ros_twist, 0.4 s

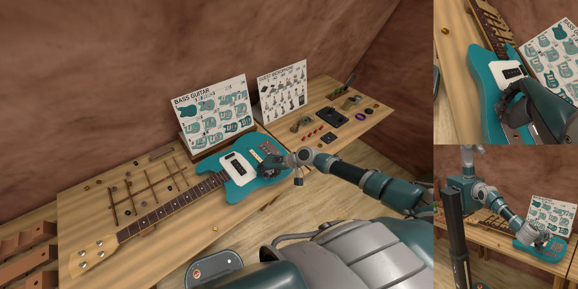R 384 -356 76, 1 -1 -100, 63 78 0, 25, tips 15 27 125, 24 67 125, 6 67 125, -10 40 65, -21 39 59. Base. Head -17 53. Camera 122 -28 770, 58 -18 -80, -30 -95 0

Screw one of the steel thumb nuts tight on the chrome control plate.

twist: {linear: {x: 0.001, y: 0.001, z: -0.005}, angular: {x: -0.01, y: 0.01, z: 2.06}}
gripper: {position: 0.023}
thumb: {thumb_x: 0.001, thumb_y: 0.006, thumb_z: 0.001}
index: {index_x: 0.000, index_y: -0.002, index_z: 0.003}
middle: {middle_x: 0.000, middle_y: -0.003, middle_z: 0.003}
ring: {ring_x: 0.000, ring_y: 0.000, ring_z: 0.000}
little: {little_x: -0.001, little_y: 0.000, little_z: 0.003}
cmd_vel: {linear: {x: 0.000, y: 0.000}, angular: {z: 0.000}}
head: {pan: 0.00, tilt: 0.00}
